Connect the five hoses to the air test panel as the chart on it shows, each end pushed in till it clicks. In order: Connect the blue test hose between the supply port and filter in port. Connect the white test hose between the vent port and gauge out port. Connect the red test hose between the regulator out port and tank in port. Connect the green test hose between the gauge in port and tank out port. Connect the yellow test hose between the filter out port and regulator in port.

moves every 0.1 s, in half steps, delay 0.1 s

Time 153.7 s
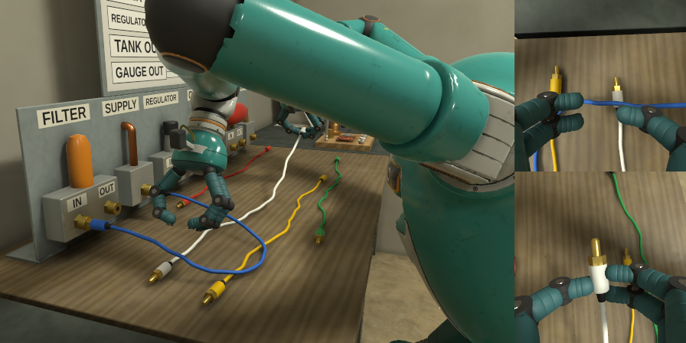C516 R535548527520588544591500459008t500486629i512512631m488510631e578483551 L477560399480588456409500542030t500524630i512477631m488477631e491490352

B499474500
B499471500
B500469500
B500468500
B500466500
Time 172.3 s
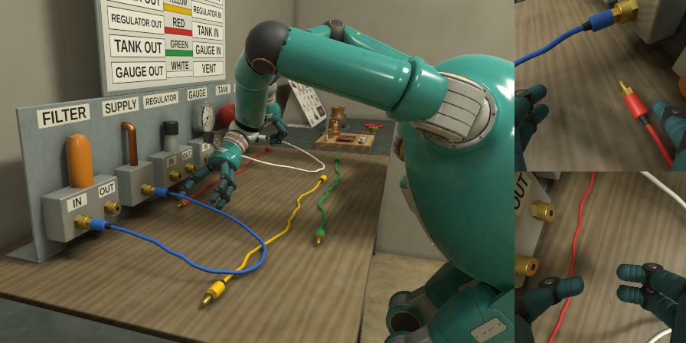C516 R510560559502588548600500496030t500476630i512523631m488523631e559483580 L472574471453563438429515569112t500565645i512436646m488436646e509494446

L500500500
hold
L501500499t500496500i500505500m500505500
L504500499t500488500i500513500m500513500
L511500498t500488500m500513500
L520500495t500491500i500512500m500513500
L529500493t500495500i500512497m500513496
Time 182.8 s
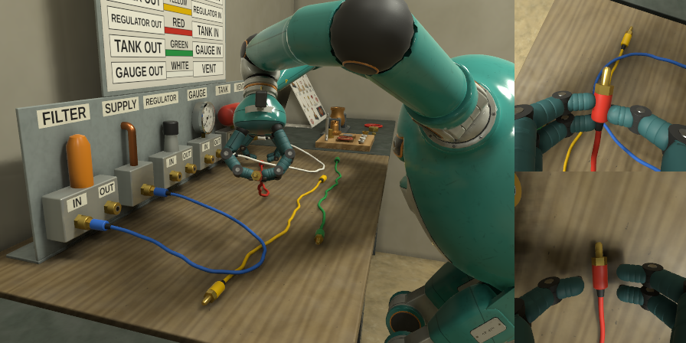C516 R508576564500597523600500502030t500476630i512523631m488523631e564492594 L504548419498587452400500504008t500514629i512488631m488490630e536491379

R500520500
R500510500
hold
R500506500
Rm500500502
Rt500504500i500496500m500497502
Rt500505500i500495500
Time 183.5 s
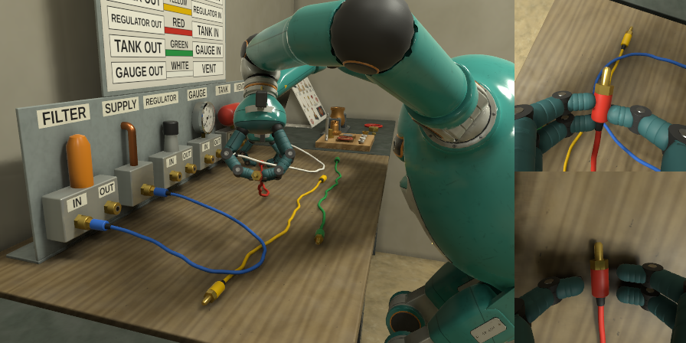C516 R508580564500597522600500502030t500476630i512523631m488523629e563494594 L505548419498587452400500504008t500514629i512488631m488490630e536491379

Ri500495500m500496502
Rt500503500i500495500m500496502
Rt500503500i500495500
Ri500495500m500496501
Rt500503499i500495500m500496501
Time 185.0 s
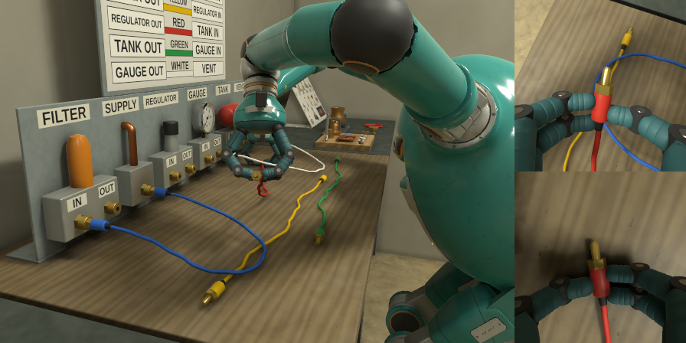C516 R508580564500597522600499502009t500486628i512512630m488513628e563494594 L504548419498587452400500504008t500514629i512488631m488490630e536491379

R502448493t500515491i500486493m500488495 L493496510500520500500
R505434487503500500500t500513492i500487493m500489495e512462492 L490494512500526500500
R508428482513494502500e507452478 L488492514500530500500
R514428477524488502500 L488492516500534500500
R515428472530486503500 L486492518500536500500
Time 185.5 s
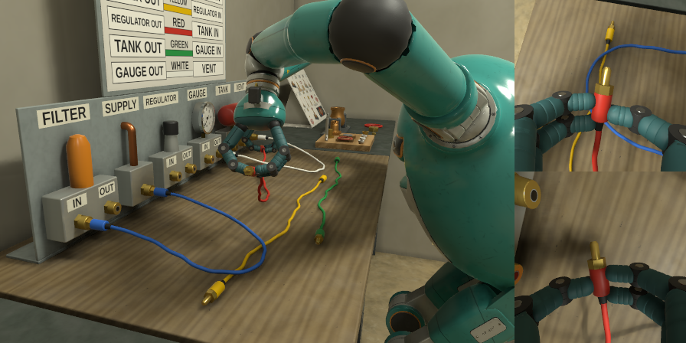C516 R509566562499596527600500504009t500486628i512512630m488513629e565486591 L502546422488587453403500524008t500514629i512488631m488490630e536491380

R515432475531484501500 L485492519501536499500
R511452482526480495500 L485490522501536499500
R506474489519476491500 L486490523500536500500
R502486496513474488500 L486492523501538501500
R500492497509472483500 L488492525501536501500
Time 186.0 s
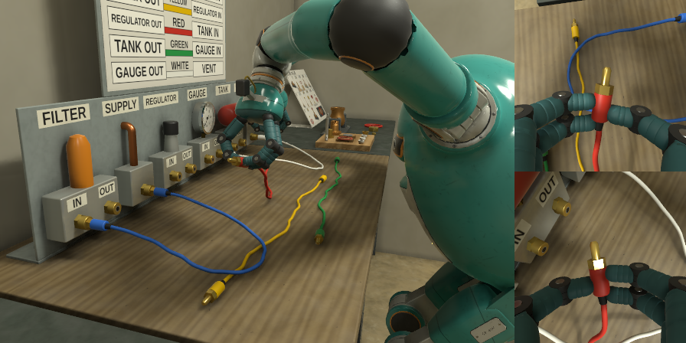C516 R513551557492587549597495524009t500486628i512512630m488513629e564477581 L497544428472587461419500559008t500514629i512488631m488490630e536490380

R499496499508470482500 L485490530503536500500
R499500499508470482500 L483488535507536499500
R500502500508472482500 L483486543510534499500
R499502501508472482500e498498491 L481486550513534499500
R497504503508470482500 L482488557513536499500
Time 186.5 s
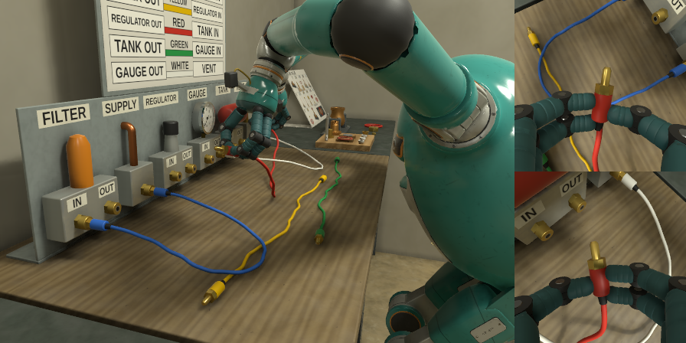C516 R512550557492584554586478546009t500486628i512512630m488513629e563477579 L493541437461589475441497580008t500514629i512488631m488490630e536490380

R499506501509470483500 L485488563513534499500
R497506503509470483500t500513492m500488493 L486494567514534498500
R497508503508470482500 L487500569514534498500
R494508503506470483500 L490506569513534499500
R494510503506470483500 L493512572513536499500e485494519
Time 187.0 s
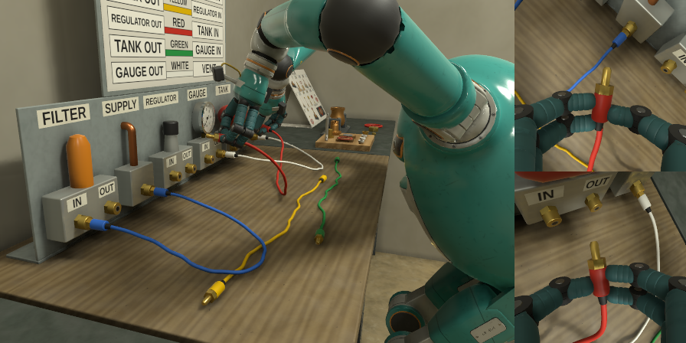C516 R511551558490581558565461566009t500486629i512512630m488512629e562478578 L488539455459591500470487594008t500514629i512488631m488490630e533489383

R494510503508472482500 L495520572514536498500e484496521
R494512503509472483500 L498526572514534498500t500483489m500514492e481502520
R487524507506476486500 L500532571513532499500t500481488i500517490m500516491e478506523
R477536510505482490500 L500532568513532499500t500479485i500519488m500517489e478508523
R468544513503490494500 L499528561513530499500t500478485i500520488m500518489
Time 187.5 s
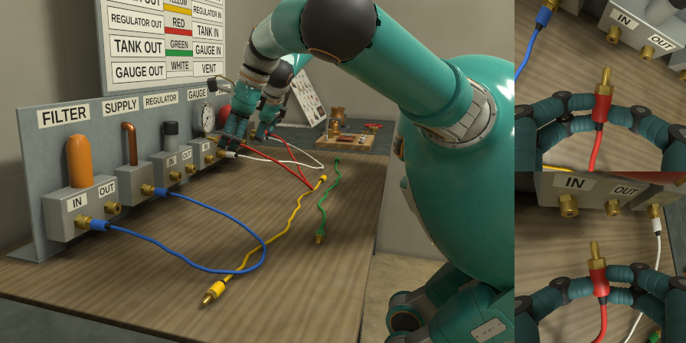C516 R509555559486578561538448576009t500486629i512512630m488512629e560480577 L487545476464590523502476597008t500514629i512488631m488490630e528488390

R465546513 L501524551510524499500
R473540512 L500518538507518499500t500480486i500519489m500517490
R480528508 L500512527506512500500t500483489i500516491m500515492
R490514504 L501506513503506500500t500484490i500515492m500514493
R497504500 L501502504
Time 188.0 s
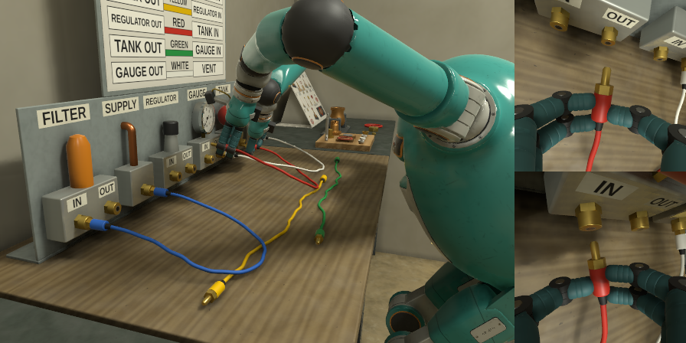C516 R501566562486578561534446577009t500486629i512512630m488512629e555488576 L487551489471588537521468592008t500514629i512488631m488490630e523491395

R500500500 Lm500514492
hold
R499500501500502500500
R497504503496508496500
R496506504495514491500
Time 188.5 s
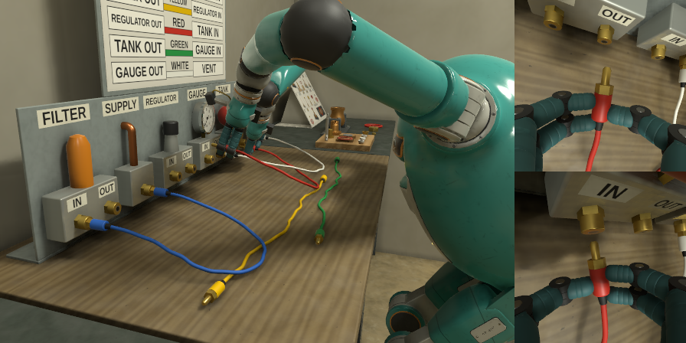C516 R501567562488579560535447577009t500486629i512512630m488512629e554489575 L488551490471588538522468592008t500514629i512488631m488490631e523491395

R493504504496510493500
R490502504
R493500504
R493500504t500513493
R490500504
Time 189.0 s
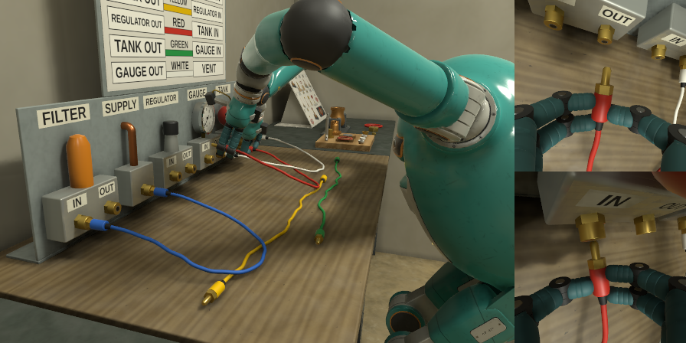C516 R499568563493580559537447576009t500486629i512512630m488512629e553491574 L488551490471588538522468592008t500514629i512488631m488490631e523491395

R490500504
R493500504
Rt500515491i500485491m500486491
Rt500517490i500483490m500484490
Rt500519488i500482489m500483488
R494500503m500483489
R490498504500502497500
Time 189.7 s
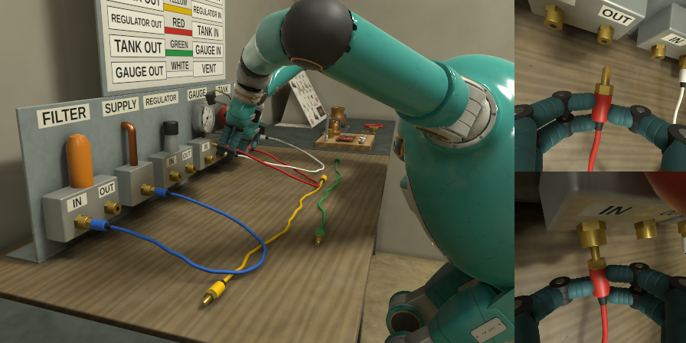C516 R498568563493580559537447576009t500486628i512512630m488512629e553492574 L488551490471588538522468592008t500514629i512488631m488490631e523491395

R486498505499504496500
R481498506499504496500
R480498508499504496500
R480498508499502499500
R477500510t500519486m500484492
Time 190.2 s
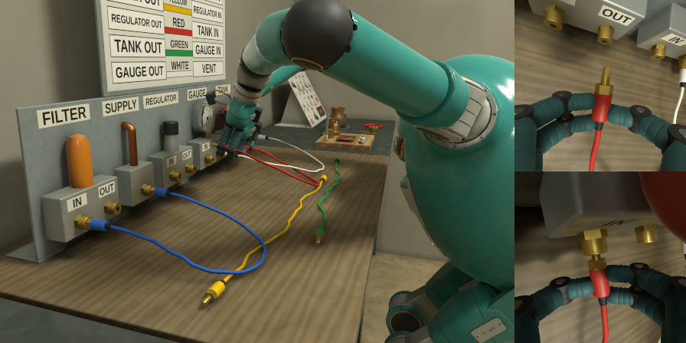C516 R496567563498581559537446576009t500486628i512512630m488512629e552493572 L488551489471588538522468592008t500514629i512488631m488490631e523491395

R474500510 L496502501
R473500512
hold
hold
hold
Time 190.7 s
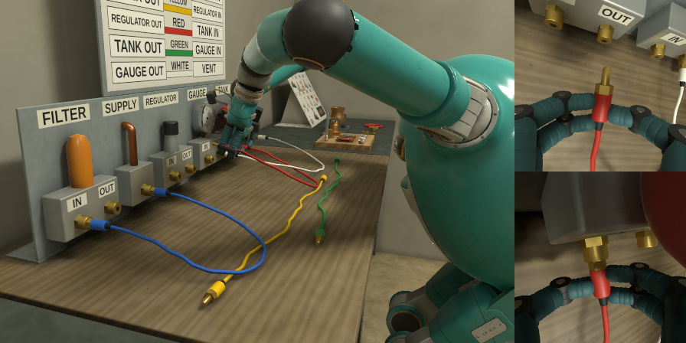C516 R495567564499581559537446576009t500487628i512512630m488513629e551494572 L488550489471588538522468592008t500514629i512488631m488490631e523491395

R486500508
R491500505
R499500501
R503500500
R503500500
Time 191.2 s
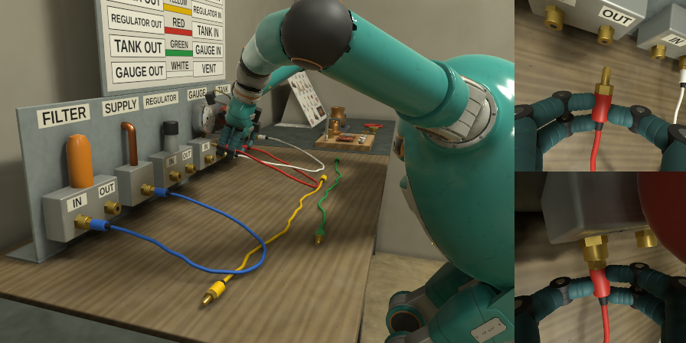C516 R495567564498581559537446576009t500487628i512512630m488512629e552493572 L487551490471588538522468592008t500514629i512488631m488490631e523491395

hold
Rt500516488i500485491m500487493
Rt500514490i500486492m500488494
Rt500512492i500489494m500490495
Rt500504498i500496499m500496499
R501500499t500499500i500501500m500501500
R503500497t500498500i500502500m500502500
R503500497t500497500i500503500m500503500
R501498499t500496500i500504500m500504500
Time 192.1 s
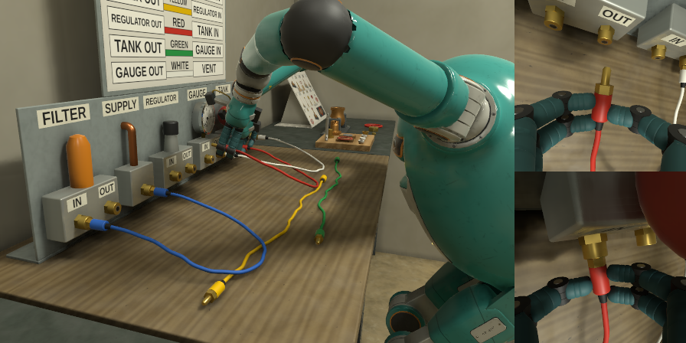C516 R495567563498581559537446576014t500484629i512515631m488514630e552493572 L487551490471588538522468592008t500514629i512488631m488490631e523491395

R502494496t500492500i500509499m500508500
R508484488i500508500m500507501
R518474478e505476490
R529466479500506503500t500498501
R540464485500512506500
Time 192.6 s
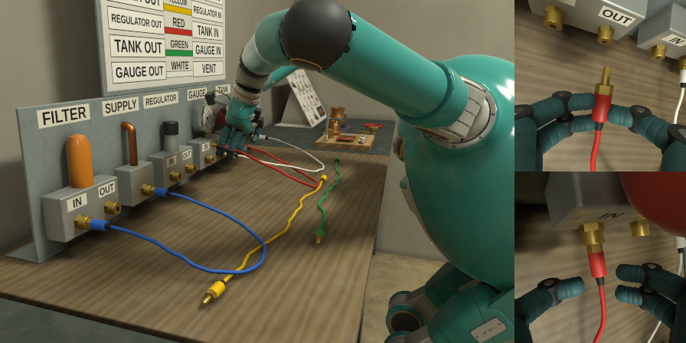C516 R499562560498581559539446575029t500476629i512523630m488522630e553488571 L487551490471588538522468592008t500514629i512488631m488490631e523491395

R550464495498520510500m500501500
R558466504498528513500
R566468513498532515500 L500500500496500501500
R566472516499532517500 L501500501491500502500
R555482515501532516500 L501502504487500501500
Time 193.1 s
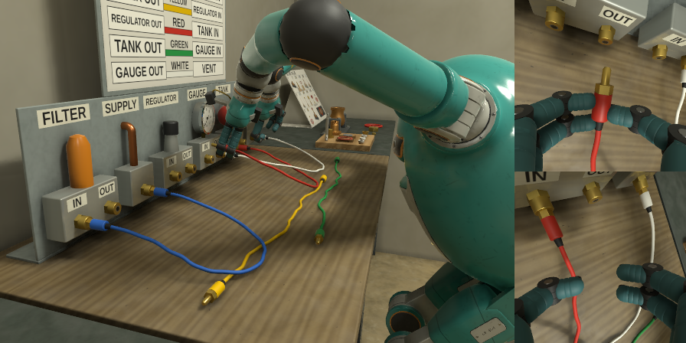C516 R514553561501582558560453565030t500476630i512523631m488523631e560481578 L487551489471589536522470593008t500514629i512488631m488490631e522491396

R540494514499532514500 L501502504484500501500
R530502515498532515500e519488518 L500502506481500503500
R529506517498532515500 L501504507479502503500
R528508518498530515500 L501504507477500505500e488478546
R526512517499530517500 L500504506474500505500
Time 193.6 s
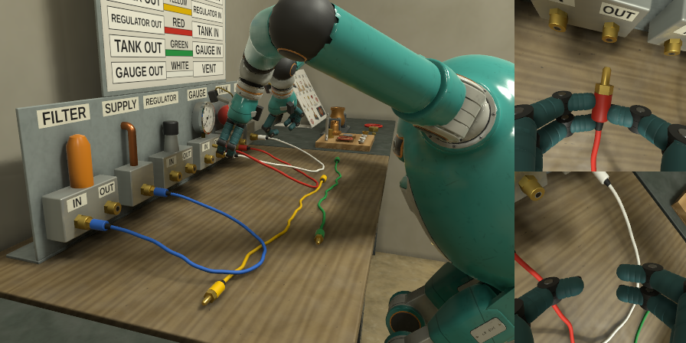C516 R524552565506583556583465543030t500476630i512523631m488523631e566477585 L488552491469593521523486596008t500514629i512488631m488490631e519488404

R528512518499532517500 L500504506474500505500
R528512518498532515500 L500506506474500505500
R528510518498530515500 L498506507474500505500
R528510518499530517500 L497510508474500505500
R526512520499532517500 L494518508479500503500
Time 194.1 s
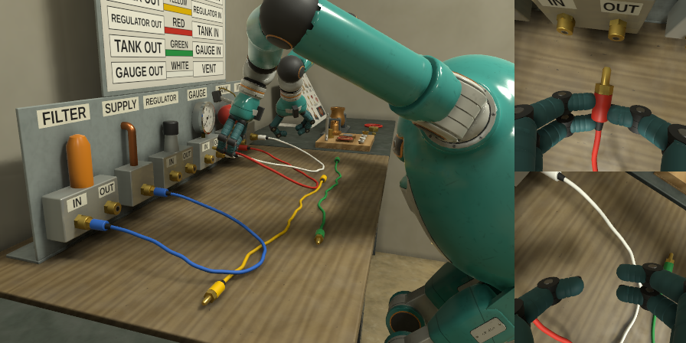C516 R532556570509585552597480517030t500476630i512523631m488523631e571477591 L487553492464593498523511597008t500514629i512488631m488490631e516483418

R528512518499532514500 L488524511484500504500
R528512518499530514500e522496518 L478534512491502502500
R525510518498528515500 L473540512
R522508515499526514500 L474538507500500500500
R519506512500522511500 L477530507
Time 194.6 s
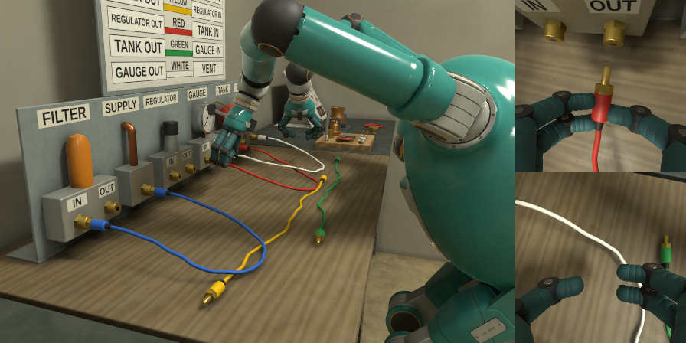C516 R540559576511587548599496486030t500476630i512523631m488523631e578476598 L481563494463592488523521595008t500514629i512488631m488490631e512488430

R514506509500516508500 L483524505
R511504506500510506500e508510514 L488518505
R506502503500506503500 L494510503
hold
hold
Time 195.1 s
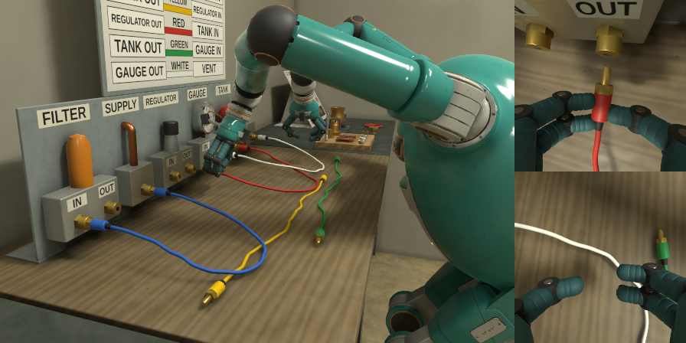C516 R542560577511588547597501477030t500476630i512523631m488523631e580478601 L479567495463592488523521595008t500514629i512488631m488490631e511490432

hold
R500500500
L499498501499500499500
L494498500496498493500
L490498501495496488500
L490498504498498491500
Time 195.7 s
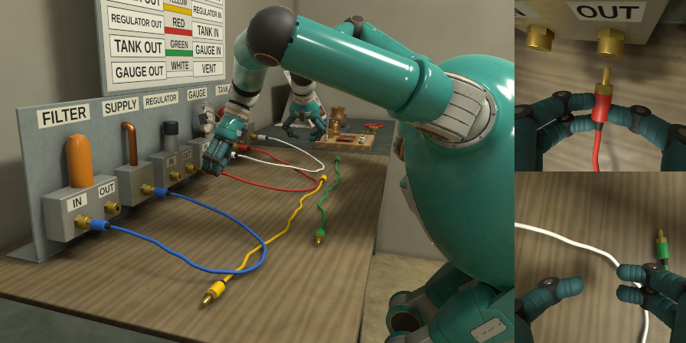C516 R542560577511588547597500477030t500476630i512523631m488523631e580478601 L478567495466593486523522595008t500514629i512488631m488490631e510490432

L491498505
L491500502
L491500502
L490500504
L490500504
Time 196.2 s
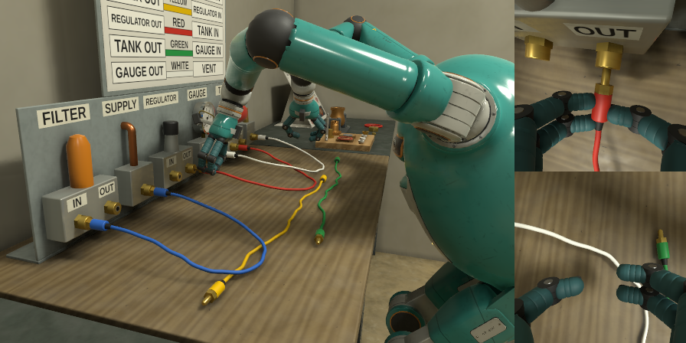C516 R542560577511588547597500477030t500476630i512523631m488523631e580478601 L475566496469594486523522595008t500514629i512488631m488490631e510491434

L493500501
Lt500482488i500517490m500515491
Lt500480486i500518489m500517490
Lt500478484i500520487m500519488
L496498501
L490498504500498497500
L486496505497498494500
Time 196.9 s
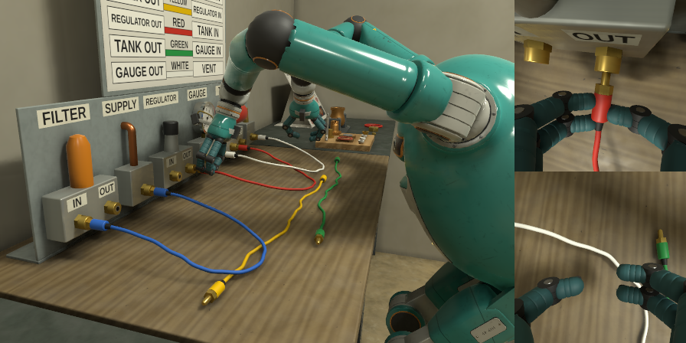C516 R542560577511588547597500477030t500476630i512523631m488523631e580478601 L475566497469594486523522595008t500514629i512488631m488490630e510492435

L483496505497498494500
L483498505499498496500
L480498508500500497500
L477498507500500500500e501498513
L474498507
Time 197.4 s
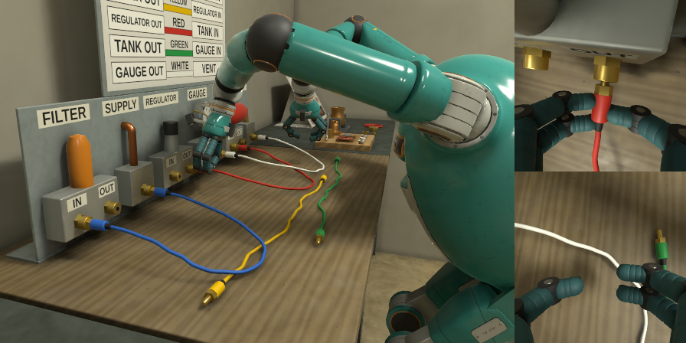C516 R543560577511588547597501477030t500476630i512523631m488523631e580478601 L473566497474595483523523595008t500514629i512488631m488490630e509493438

L479498506
hold
hold
hold
L486496505
L491496502
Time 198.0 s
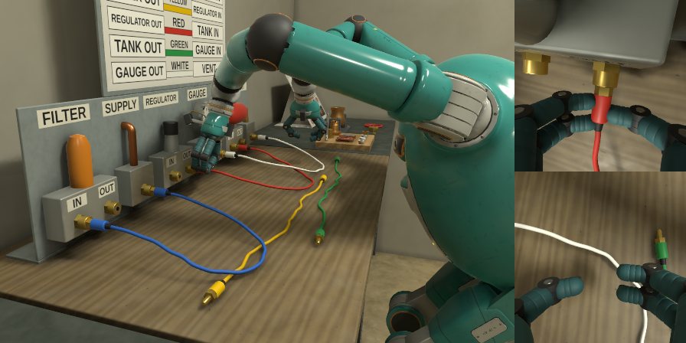C516 R543560577511588547597501477030t500476630i512523631m488523631e580478601 L472566498474595483523523594008t500514629i512488631m488490631e510493439

L497498500
L503498500
L504498499
Lt500479485i500519488m500518489
hold
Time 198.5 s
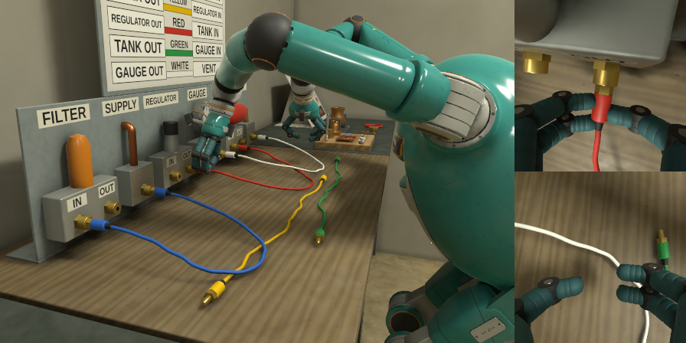C516 R542560577511588547597500477030t500476630i512523631m488523631e580478601 L472566498473595484523523595008t500514629i512488631m488490631e510492438

Lt500478484i500520488m500519488
Lm500518488
L503496500t500485490i500513492m500511492
Lt500498497i500499497m500498497
L504496499t500509501i500490499m500488500
L504494499t500511502i500488500m500487500
L503494500t500511502i500489501m500488501
L503494500t500505500i500495501m500494501
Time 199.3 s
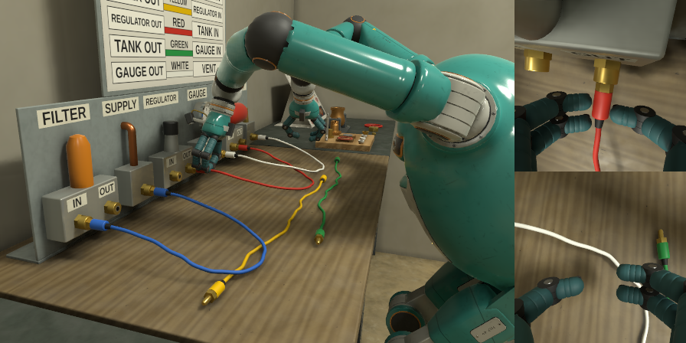C516 R542560577511588547597500477030t500476630i512523631m488523631e580478601 L473565497473595484523523595021t500520630i512482630m488482630e510492438

L513484499t500501499m500499500
L526470495t500499499
L537464487500494500500
L542464478500486503500
L548470464500478506500
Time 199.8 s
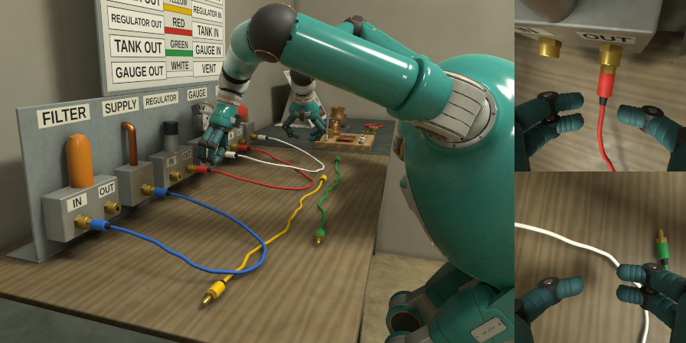C516 R542560577511588547597500477030t500476630i512523631m488523631e580478601 L478560496473595483521523595031t500525630i512477631m488477631e511488435

L553472451501470507500e519466461
L558474444502466509500
L558476442501464510500
L549484444500464508500
L537494452500464508500
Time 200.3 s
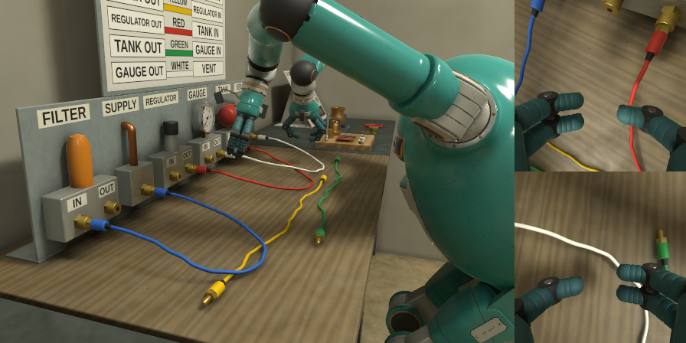C516 R542560577511588547597500477030t500476630i512523631m488523631e580478601 L494552481471593476489522597030t500524630i512477631m488477631e517479422

L526500460500464508500
L520504465500464508500
L516508467501464507500
L514510465501464507500e506496486
L514512465500466508500
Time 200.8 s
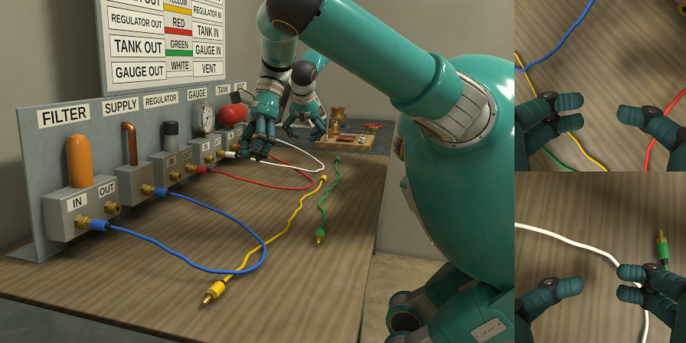C516 R542560577511588547597500477030t500476630i512523631m488523631e580478601 L500552471473591468458519589030t500524630i512477631m488477631e518479418

L513510467501466510500
L513510467501466510500
L514510465501466510500
L514510465500464508500
L514510465500464508500
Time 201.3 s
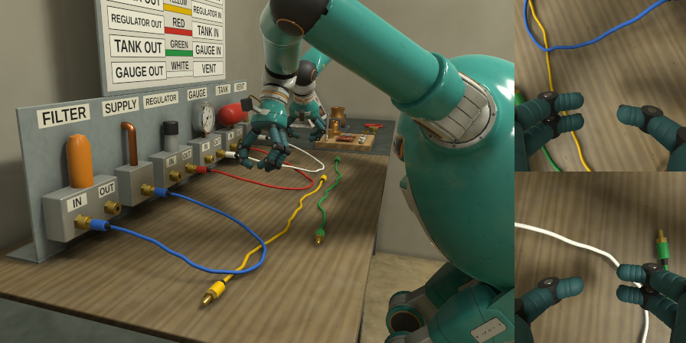C516 R542560577511588547597500477030t500476630i512523631m488523631e580478601 L504555461477589461430513571030t500524630i512477631m488477631e519479413

L514510465501466510500e507500480
L514510465502466509500e508500479
L513510467501466507500e507502480
L513510467500466508500
L511508471500472508500
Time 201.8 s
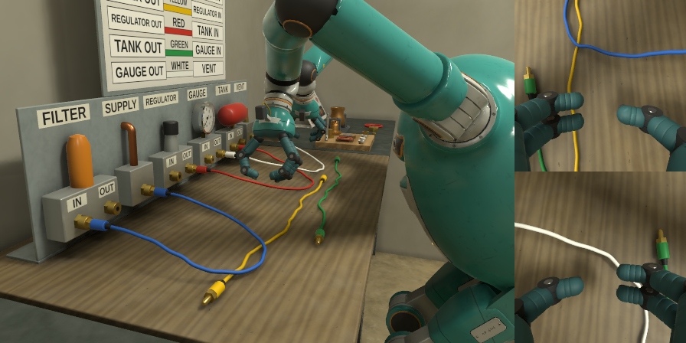C516 R542560577511588547597500477030t500476630i512523631m488523631e580478601 L509558451485588455409505540030t500524630i512477631m488477631e521480407

L510506475501476507500
L508506482501482504500
L505504487500488503500
L502502493499492501500
hold
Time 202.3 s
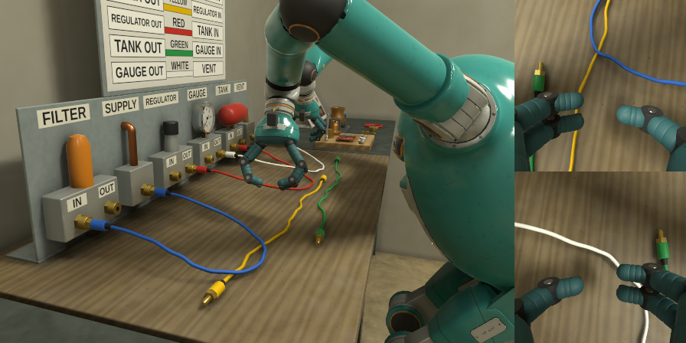C516 R542560577511588547597500477030t500476630i512523631m488523631e580478601 L511560445488587453403500523030t500524630i512477631m488477631e522481404

hold
B499500500
B490500500
B476499500
B461497500
